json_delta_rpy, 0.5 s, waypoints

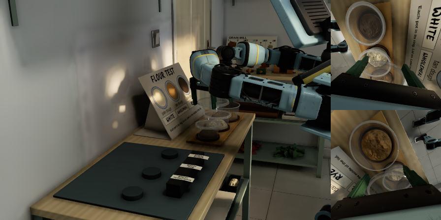R 614 -23 931, 0 13 -99, -100 9 2, 93. L 626 108 930, -1 -12 -99, 100 -9 0, 93. Base. Camera -220 1422 1370, 60 -74 -28, -78 -62 -3

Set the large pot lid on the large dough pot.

{"right": {"position": {"x": 17.6, "y": -71.2, "z": -5.2}, "rotation": {"roll": 0.9, "pitch": -0.4, "yaw": 12.4}, "grip": 0.84}, "left": {"position": {"x": -11.0, "y": -83.7, "z": -4.6}, "rotation": {"roll": -1.1, "pitch": 0.3, "yaw": 12.0}, "grip": 0.83}, "base": {"forward": -0.1, "left": -0.1, "turn_left": 0.0}}
